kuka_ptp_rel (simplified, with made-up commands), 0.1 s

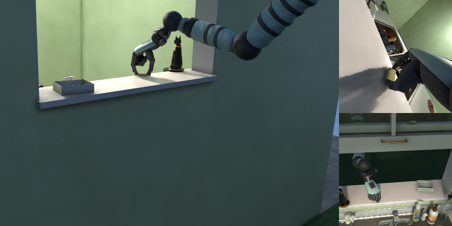R joints 22 36 71 -31 -67 -2, 652 -177 1136, 4 -17 -98, 99 16 1, 20, tips 15 22 124, 23 71 126, 5 43 75, -11 40 66, -27 38 60. Torso joints 522. Base. Camera -32 1375 1454, 33 -90 -27, -93 -35 5

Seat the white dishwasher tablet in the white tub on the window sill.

GRIP(5.0)
SET_index({index_x -0.1, index_y -0.7, index_z -1.2})
SET_middle({middle_x 0.0, middle_y -0.2, middle_z -1.3})
SET_ring({ring_x -0.2, ring_y -0.1, ring_z -1.1})
